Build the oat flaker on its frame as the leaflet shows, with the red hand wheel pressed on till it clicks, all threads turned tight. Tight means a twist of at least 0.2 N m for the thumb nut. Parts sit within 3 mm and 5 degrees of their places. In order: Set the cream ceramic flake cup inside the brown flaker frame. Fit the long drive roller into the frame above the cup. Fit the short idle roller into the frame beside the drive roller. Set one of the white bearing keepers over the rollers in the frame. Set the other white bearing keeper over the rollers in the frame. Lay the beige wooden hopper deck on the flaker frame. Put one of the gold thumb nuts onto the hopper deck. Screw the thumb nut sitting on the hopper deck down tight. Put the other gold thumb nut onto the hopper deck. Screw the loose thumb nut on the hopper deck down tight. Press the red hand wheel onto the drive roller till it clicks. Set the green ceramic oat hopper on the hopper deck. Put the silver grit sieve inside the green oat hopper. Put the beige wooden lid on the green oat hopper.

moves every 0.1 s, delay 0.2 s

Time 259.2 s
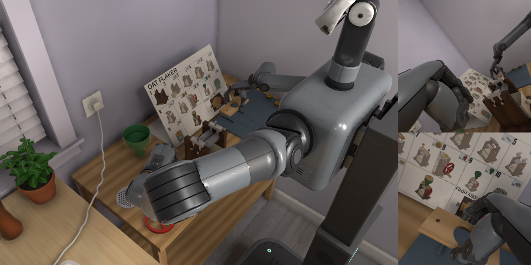C543 R535743554484597480423500563053t516512624i527581625m506580625r487542557e644688510 L473704437516577562480564426000t523456580i524452624m506456575r487460567e485616340

R494454471
R491457469
R485463466
R479469463
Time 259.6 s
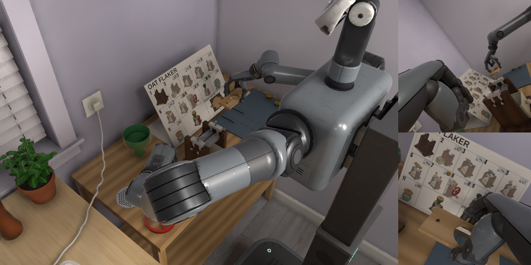C543 R533723541484597480423500563053t516512624i527581625m506580625r487542557e646686511 L473704437516577562480564426000t523456580i524452624m506456575r487460567e485616340

R474477459e476507507
R470485458
R468492458
R467496457499500500500
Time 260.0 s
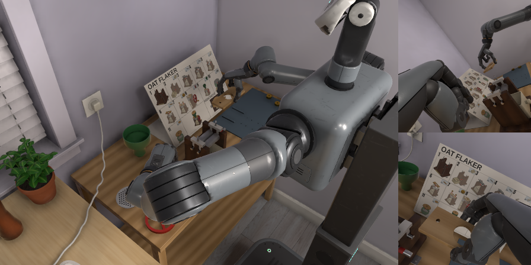C543 R522712524484597480423501563053t516512624i527581625m506580625r487542557e636689513 L473704437516577562480564426000t523456580i524452624m506456575r487460567e485616340

R467499457
R468500456
R474501456
R484502457
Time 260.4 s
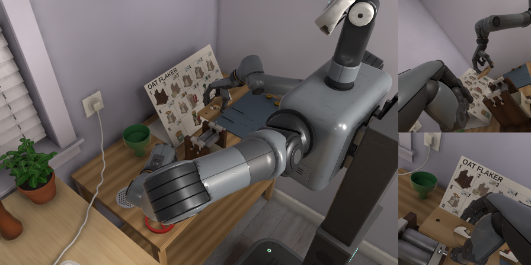C543 R508711505485597479423501563053t516512624i527581625m506580625r487542557e619696512 L473704437516577562480564426000t523456580i524452624m506456575r487460567e485616340

R493506466
R498511481e497504495
R501512493
R501507499
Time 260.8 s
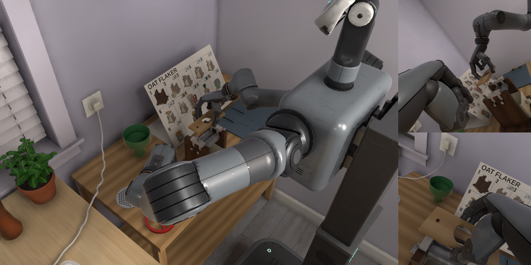C543 R503714491485597480423501563053t516512624i527581625m506580625r487542557e612699508 L473704436516577562481564426000t523456580i524452624m506456575r487460567e485616340

hold
hold
hold
hold
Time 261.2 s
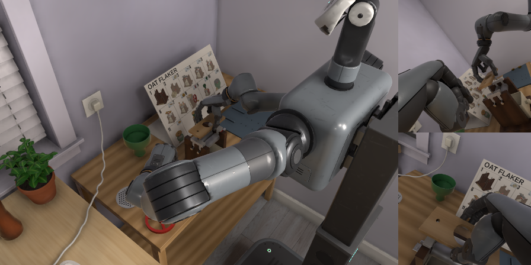C543 R503716491485597479423501563053t516512624i527581625m506580625r487542557e613699507 L473704437516577562480564426000t523456580i524452624m506456575r487460567e485616340

R500504500501499500500
R499508500
R500509500501499500500
R500507499
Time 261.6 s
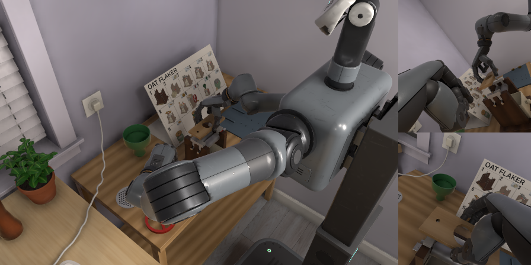C543 R503718491485597480422501563053t516512624i527581625m506580625r487542557e613699507 L473704437516577562480564426000t523456580i524452624m506456575r487460567e485616340

R500507500
R500508500
R501509500
R500510500
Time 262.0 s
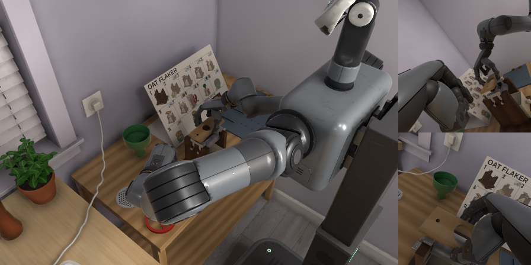C543 R503721491485597481422500562053t516512624i527581625m506580625r487542557e614700506 L473704437516577562480564426000t523456580i524452624m506456575r487460567e485616340

R500510500
R500508500
R500504500
hold
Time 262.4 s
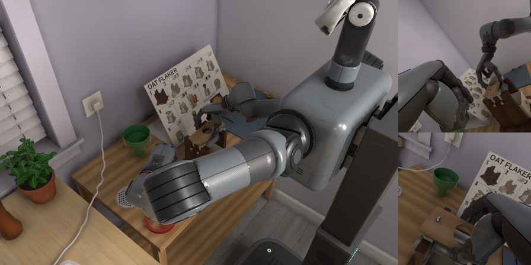C543 R503725491485597481422500562053t516512624i527581625m506580625r487542557e616700505 L473704437516577562480564426000t523456580i524452624m506456575r487460567e485616340

hold
Rt501510499i500495500m500494499
Rt500499500i500499500m500499500
Ri500501500m500501500
Rt500499500i500502500m500502500
Rt500499500i500503500m500503500
Rt500498500i500503500m500503500
Rt500493500i501507500m500508500r500499504
Rt500495500r500499505
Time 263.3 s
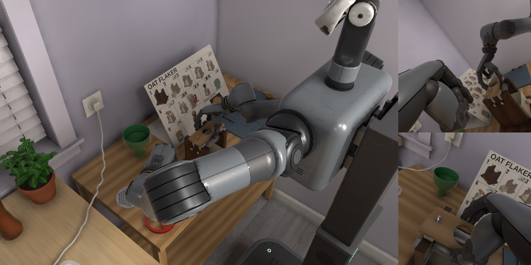C543 R503726491485597481422500562058t516509624i527584625m506583625r487542557e616700505 L473704437516577562480564426000t523456580i524452624m506456575r487460567e485616340

Rm500504500r500499505
Rt501499500r500499505
Rr500499505
hold
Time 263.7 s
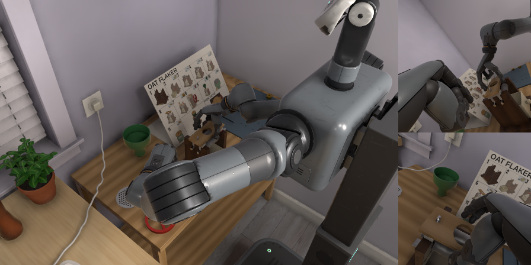C543 R503726491485597481422500562070t516504624i527590625m506590625r487541562e616700505 L473704437516577562480564426000t523456580i524452624m506456575r487460567e485616340

hold
R500489500 L500499503501504500500
R501478501t500503500i500498500m500497500 L500498508502508500500
R505473506500501499500t500509500i499492500m500492500 L499501514502512500500
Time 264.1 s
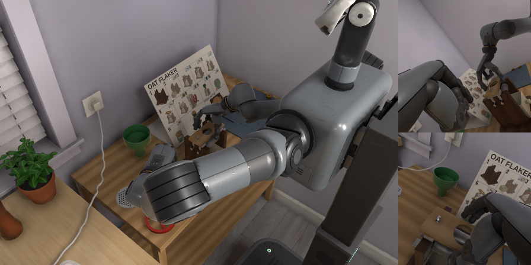C543 R503725491485597481422500562070t517503624i527590625m506590625r487540566e615700506 L473703437517577562480564426000t523456580i524452624m506456575r487460567e485618339

R511476514501502499500t500512500i499489500m500488500e503492511 L497505519501514500500
R520491526501503498500t500512500i499489500m500488500 L485508523501513499500
R527506536501504498500t500502500i500499500m500499499 L472509523501509499500
R531512540501505498500t500508499i500496499m500496498r500501498 L473508518500505500500
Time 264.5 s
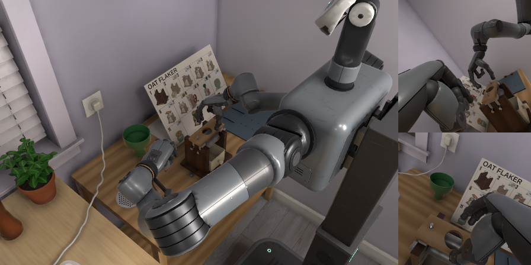C543 R506715495485597482423500564052t517512624i527581625m506580625r487540566e618697509 L472705443528575560468566432000t523456580i524452624m506456575r487460567e483641336

R532512540502505497500t500502500i500497500m500498500r500501500 L480504510
R532512539502505497500t500499500i500499500m500500501r500500501 L490501503500501500500
R531512538502505498500t500506499i500496500m500496500r500499500e533485502 L497500498
R531512538502505498500t500501500i500499500m500499500r500500501
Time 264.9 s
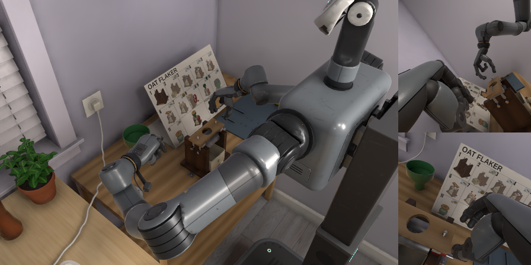C543 R520720512488598484428502569041t517518623i526576625m506576624r487541566e634693510 L462707450533575558463567435000t523456580i524452624m506456575r487460567e478651343

R531512539502505497500t500507499i500496499m500496499r500500499
R531513539502505497500t500498500i500501500m500501500r500500501
R531513540502506498500i500501500
R531513539502506498500
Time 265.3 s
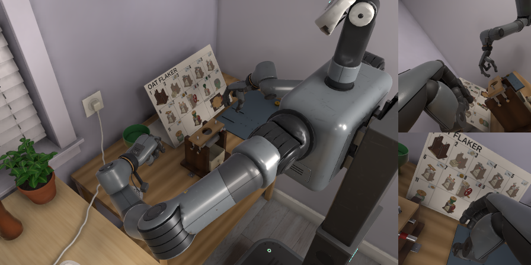C543 R534725529490599488433503574035t517522623i526574624m506574624r487540566e646687510 L462707449533575558463567435000t523456580i524452624m506456575r487460567e478651343

R531512539503505497500e519484500
R531512539502505497500
R530512540502505498500
R530513540502505498500
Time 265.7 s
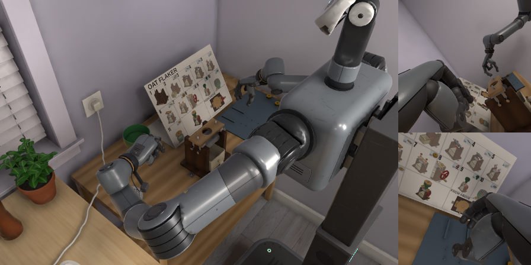C543 R547731546493599492440503580040t517519623i526575624m506575624r487540567e655680509 L462707449533575558463567435000t523456580i524452624m506456575r487460567e478651343

R531512539502505498500 L500500501
R532512539502505497500
R532512539502506497500
R531512539502506498500e503493503
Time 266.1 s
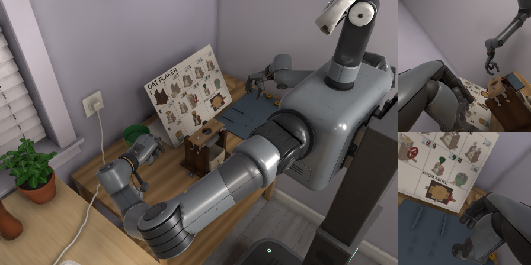C543 R561736564496600494446503584040t517519623i526575624m506575624r487540567e659676509 L462707450533575558463567435000t523456580i524452624m506456575r487460567e478651343

R530512539502505498500e501494504
R529512537503504498500e499495505
R526511534502504498500e497498505
R520508526501504498500e496500504 L500500499
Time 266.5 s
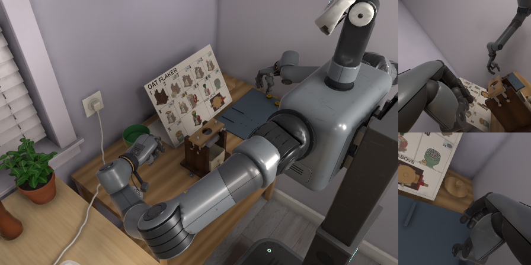C543 R575742581499600497453502588040t517519623i526575624m506575624r487540567e660673510 L462707450533575558463567435000t523456580i524452624m506456575r487460567e478651343

R514505518501503498500
R507503508
R502501502
hold
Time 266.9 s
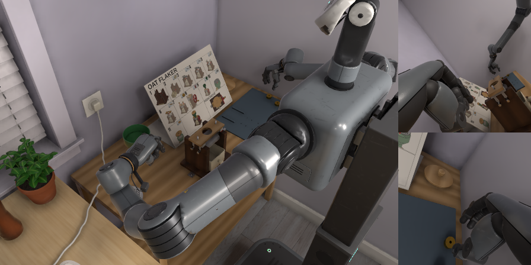C543 R583745591501600498457502590040t517519623i526575624m506575624r487540567e658673512 L462707450533575558463567435000t523456580i524452624m506456575r487460567e478651343

hold
R499510499501500500500
R499520499
R499525499
R499526500501500501500
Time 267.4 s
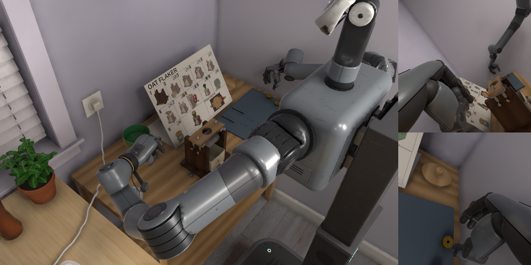C543 R583748591502600499457501590040t517519623i526575624m506575624r487540567e657676511 L462707449533575558463567435000t523456580i524452624m506456575r487460567e478651343

R500524500
R500520500
R500515500
R500511500
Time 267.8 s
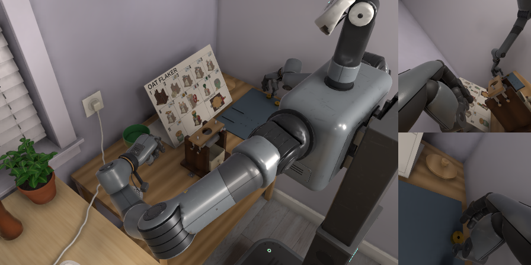C543 R583759591501600500457500590040t517519623i526575624m506575624r487540567e653682509 L462707450533575558463567435000t523456580i524452624m506456575r487460567e478651343

R500506500
hold
hold
Rt500502500i500498500m500498500
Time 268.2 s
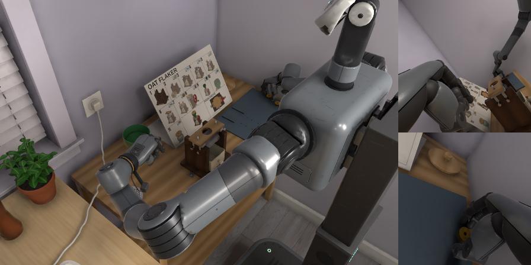C543 R583763591501600500457500590040t517519623i526575624m506575624r487540567e652684509 L462707449533575558463567435000t523456580i524452624m506456575r487460567e478651343

Rt500508500i499492500m500492500
Rt500511500i499489500m500488500
Rt500510500i499489500m500488500
Rt500508500i500495500m500495500
Rt500496500i500495500m500502499
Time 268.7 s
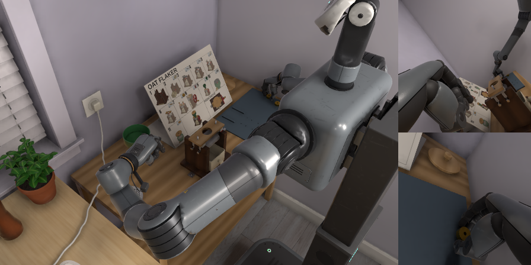C543 R583763591501600500457500590021t517527623i525565625m506565625r487540567e652684509 L462707449533575558463567435000t523456580i524452624m506456575r487460567e478651343

Rt500504498i500498499m500496498r500500499
Rt501512497i500495498m500492497r500500497
Rt501511498i500498499m500494499
Rt501512497i500497499m500494498r500500497
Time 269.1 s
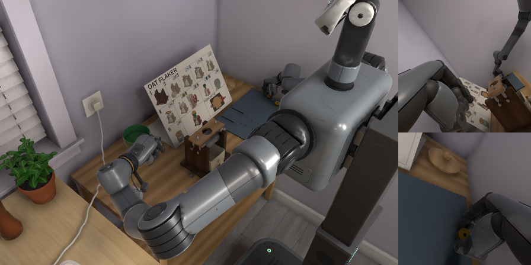C543 R583763591501600500457500590019t517527623i525562624m506564624r487540566e652683509 L462707450533575558463567435000t523456580i524452624m506456575r487460567e478651343

Ri500496499m500493498r500500497
Rt501512497i500494499m500491497r500500497
Rr500500497
R500498500r500500497
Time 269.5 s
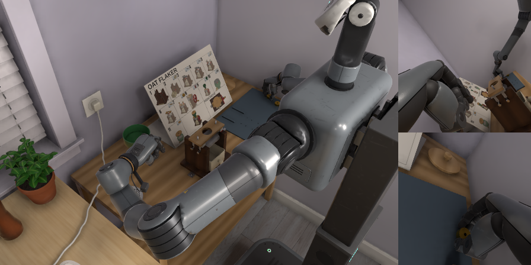C543 R583763591501600500457500590018t517529623i525562624m506565625r487540562e652683509 L462707449533575558463567435000t523456580i524452624m506456575r487460567e478651343

R499489500
R498478500500499500500i500496498m500492497r500501497
R492471500500496500500
R484468499500492500500
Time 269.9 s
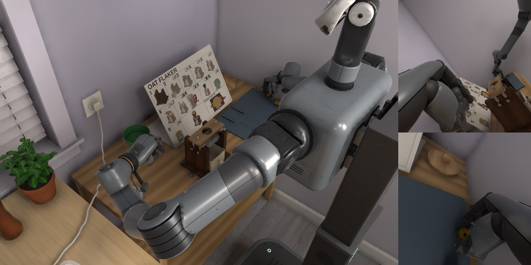C543 R582758591501600500456500590018t517528623i525562624m506564625r487540559e654681509 L462707450533575558463567435000t523456580i524452624m506456575r487460567e478651343

R473466499500487500500t501515496i500495499m500491497r500501499
R466465500499483499500t500513497i500496499m500492497
R463464501499482499500i500495499r500502499
R462464500500482500500t501515496i500494498m500490496
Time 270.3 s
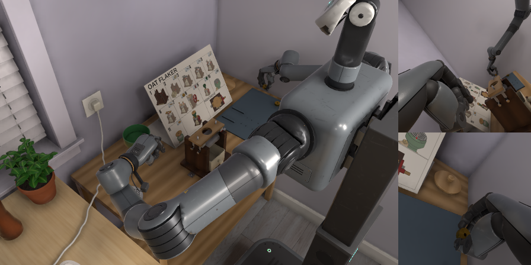C543 R572744591501600500441501581018t517528623i525562624m506564625r487542557e653673516 L462707449533575558463567435000t523456580i524452624m506456575r487460567e478651343

R463466498500481500500t501513496i500495498m500491496
R464468497499481500500t501512497i500496499m500492497
R466471495499482500500t501514496i500495499m500491497 L501500500
R468475491500482500500t501516495m500490496
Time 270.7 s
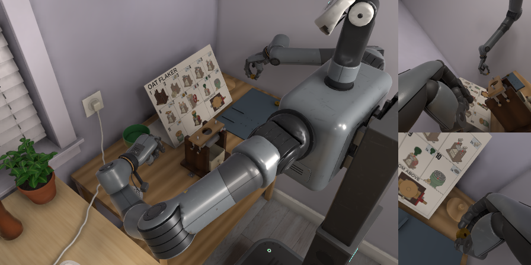C543 R555729591501600500421501561018t517528623i525562624m506564625r486543556e646666525 L462707449533575558463567435000t523456580i524452624m506456575r487460567e478651343

R470479488500482501500t502518495i499493498m500489496
R471482486500482501500t501515496i500494498m500490496
R471485483500481500500t501513496i500495498m500491496 L500499500
R472487481500481500500t501512497i500496499
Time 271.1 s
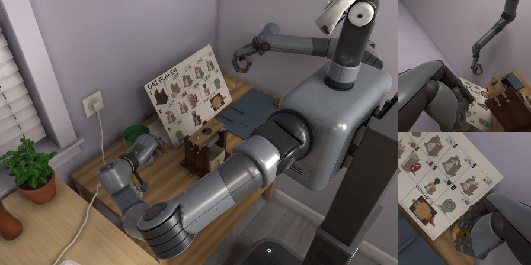C543 R542720586501600500407501537018t517529623i525562624m506564625r486543556e639663530 L462707450533575558463567435000t523456580i524452624m506456575r487460567e478651343

R472489480499481500500
R473490479499482500500
R475492478500482500500m500492497
R476494476500482500500 L500500499
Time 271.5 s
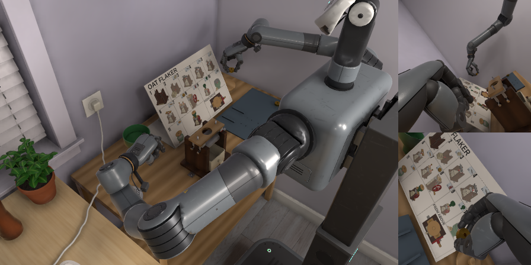C543 R529715577501600500400501509018t517528623i525562624m506564624r486543556e630664533 L462707450533575558463567435000t523456580i524452624m506456575r487460567e478651343

R476495475500481500500
R476496475500481500500
R476498474499482500500
R477499473499482500500
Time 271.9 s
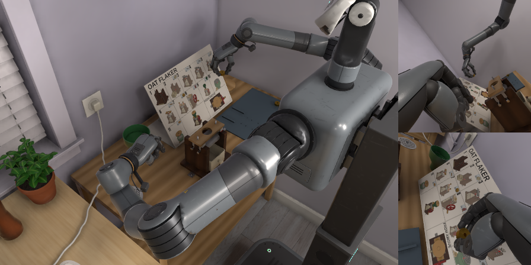C543 R519713567501600500402501480018t517528623i525562624m506564625r486543556e621665534 L462707449533575558463567435000t523456580i524452624m506456575r487460567e478651343

R478499472500482500500
R479499472500482500500e476499501
R479499472500481500500
R480499471500481500500
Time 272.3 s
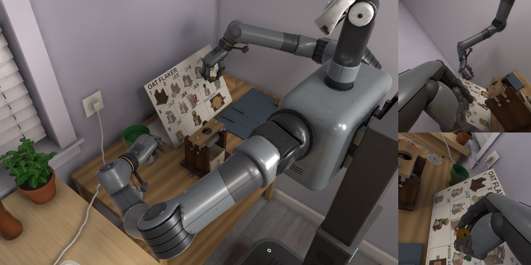C543 R509712555501600500411501454018t517528623i525562624m506564625r486543556e611666535 L462707450533575558463567435000t523456580i524452624m506456575r487460567e478651343

R481500471500482500500
R481500471500482500500
R483500470500482500500
R484500469500482500500
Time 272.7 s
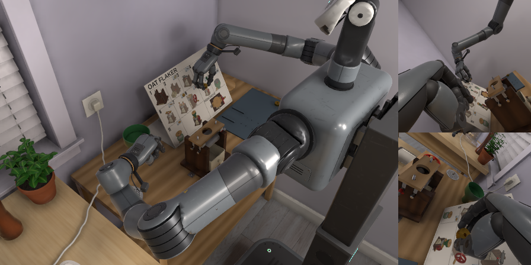C543 R500712542501600500428500431018t517528623i525562624m506564625r486543556e599666534 L462707450533575558463567435000t523456580i524452624m506456575r487460567e478651343

R485499470500482500500
R486499469500481500500
R488500469499482500500
R490500468499482500500
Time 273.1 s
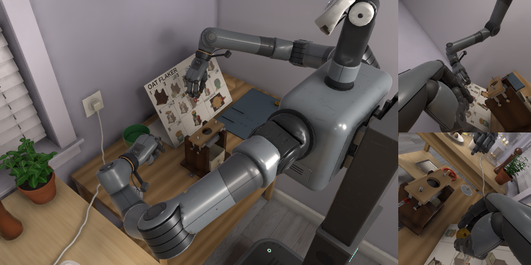C543 R493712529500600500450500414018t517528623i525562624m506564625r486543556e588666531 L462707450533575558463567435000t523456580i524452624m506456575r487460567e478651343

R492500467500482500500
R494499466500482500500
R498499466500481500500
R501499465500481500500
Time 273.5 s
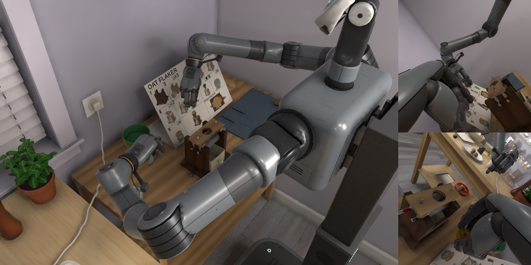C543 R490712514500600500475500403018t517528623i525562624m506564625r486543556e579666527 L462707450533575558463567435000t523456580i524452624m506456575r487460567e478651343

R504500464500482500500e489499494
R506500463500482500500e490499495
R508499463500482500500 L501500501
R508500463500482500500 L500500500
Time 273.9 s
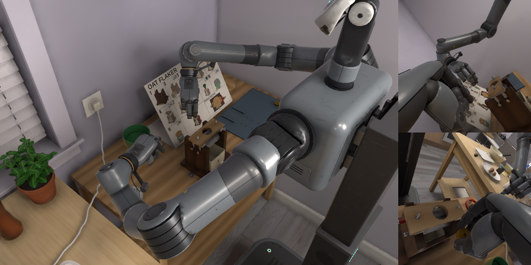C543 R491712499500600500503500400018t517528623i525562624m506564625r486543556e574666524 L462707449533575558463567435000t523456580i524452624m506456575r487460567e478651343

R508502465500483499500
R507504469499485499500
R504509480499490500500
R502512490500495500500
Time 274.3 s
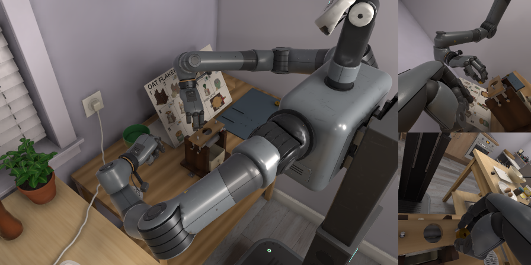C543 R494713484501600500529500404018t517528623i525562624m506564625r486543556e570667520 L462707449533575558463567435000t523456580i524452624m506456575r487460567e478651343

R502509497
L501499501
hold
R500500500
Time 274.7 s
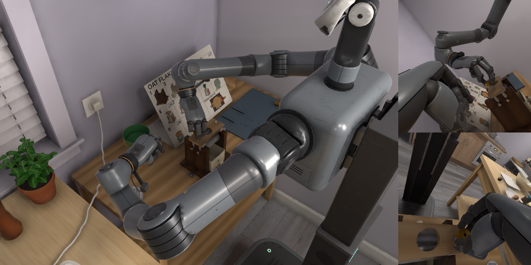C543 R495717481501600500533500406018t517528623i525562624m506564625r486543556e569669519 L462707450533575558463567435000t523456580i524452624m506456575r487460567e478651343

L500500499
R501502499
R502505498 L500500500
R502506498
R501507499
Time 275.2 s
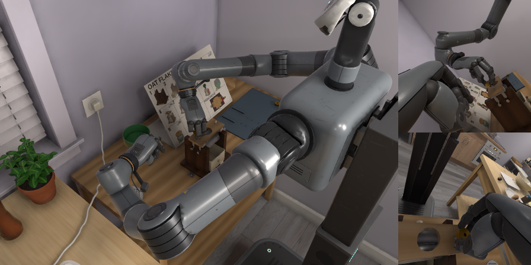C543 R495717481501600500533500406018t517528623i525562624m506564625r486543556e569669519 L462707449533575558463567435000t523456580i524452624m506456575r487460567e478651343

R501509500t500515496m500490496
R501509500t500517495i500496499
Rt500514496i500497499
Rt500512496i500498499m500491496
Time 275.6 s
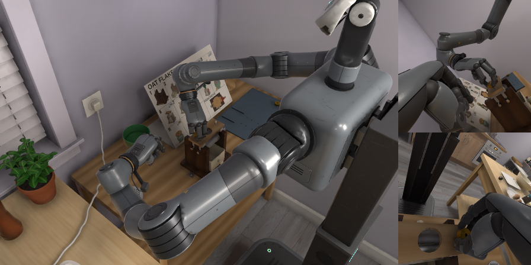C543 R496720480501600500533500405018t517528623i525561624m506564624r486543556e570670518 L462707449533575558463567435000t523456580i524452624m506456575r487460567e478651343

Rt500514496i500497499m500490496
Rt500512497m500491496
Ri500497499
hold
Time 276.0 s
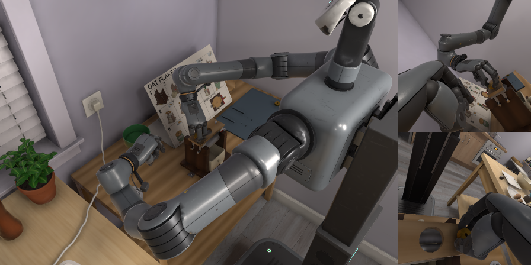C543 R496721480501600500533500406018t517529623i525561624m506564624r486543556e570671518 L462707450533575558463567435000t523456580i524452624m506456575r487460567e478651343

R500500500500512501500
R500500499500534501500
R500499499500549500500t500513496m500490496
R500499499500554500500t500515496i500496499
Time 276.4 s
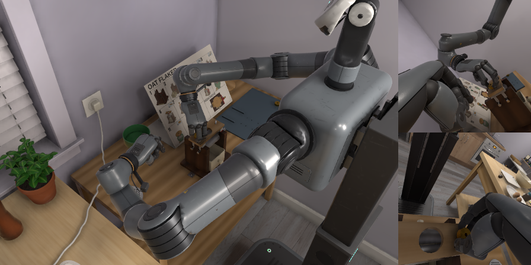C543 R496721480500600500519500402018t517528623i525561624m506564624r486543556e576673521 L462707449533575558463567435000t523456580i524452624m506456575r487460567e478651343

R499500499500555501500t500517495i500495499m500488496
R499500499500555501500t500517495i500494498m500488495
R499501499499555501500
R498501499499555500500 L500500501
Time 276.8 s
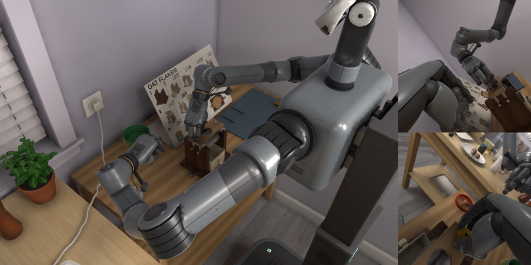C543 R495721480501600501442501418017t517529623i525562624m506564625r486543556e594681524 L462707449533575558463567435000t523456580i524452624m506456575r487460567e478651343

R498500500500555500500
R498500500501555500500
R498500500501555500500
R498500501501555500500
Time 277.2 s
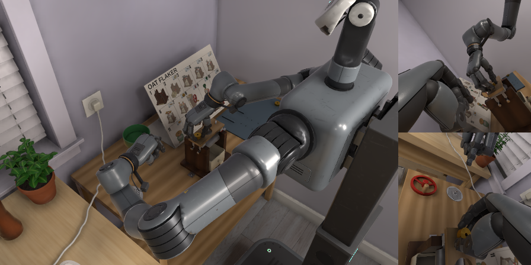C543 R495721479501600499401501487017t517529623i525561624m506564624r486543556e599693514 L462707450533575558463567435000t523456580i524452624m506456575r487460567e478651343

R498500501501555500500
R499500502501555500500
R499500501501543500500
R500500500501521499500
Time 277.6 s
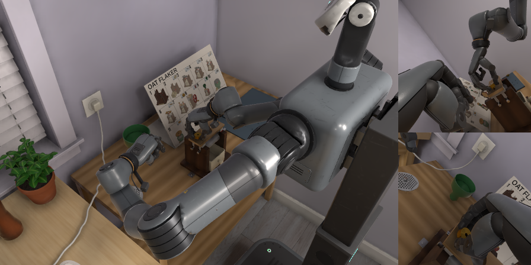C543 R494720479501600499423501564017t517529623i525561624m506564624r486543556e590702496 L462707450533575558463567435000t523456580i524452624m506456575r487460567e478651343

hold
hold
R500500500t500511497i500499500m500490496 L501500500
Rt500506499m500495498
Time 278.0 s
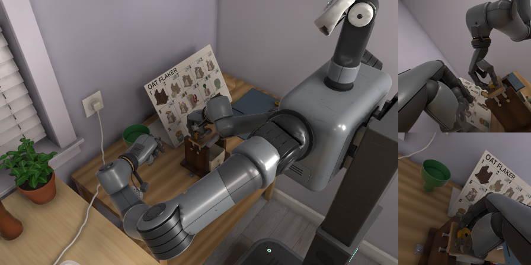C543 R494720479501600499444501583017t517529623i525561624m506564624r486543556e586702491 L462707450533575558463567435000t523456580i524452624m506456575r487460567e478651343

Rt500501500i500499500m500499500
Rt500499500i500501500m500501500
Rt500499500i500502500m500501500
Rt500499500i500502500m500502500
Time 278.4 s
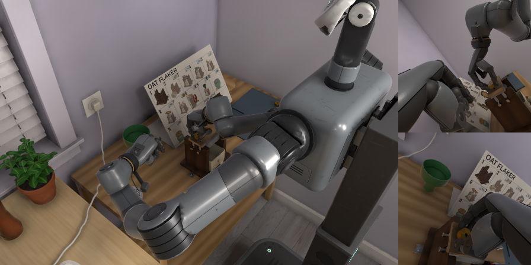C543 R494720479501600500444501583019t516527623i525561624m506565625r486543556e586702491 L462707450533575558463567435000t523456580i524452624m506456575r487460567e478651343

Rt500498500i500503500m500503500
Rt500496500i500504500m500504500
hold
Rt500499500i500504500r500499505
